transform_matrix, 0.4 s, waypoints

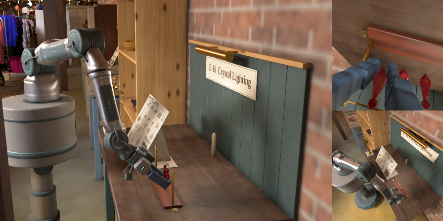R 351 -613 76, 68 -27 -68, 34 94 -3, 15. Base. Camera -263 -1781 681, 45 86 -24, 89 -46 0
matrix: -0.650 0.341 0.679 0.351 0.210 0.939 -0.271 -0.613 -0.730 -0.034 -0.683 0.076; gripper: 0.015
base: 0.000 0.000 0.000

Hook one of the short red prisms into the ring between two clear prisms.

matrix: -0.612 0.437 0.660 0.305 0.343 0.898 -0.277 -0.564 -0.713 0.057 -0.699 0.104; gripper: 0.010
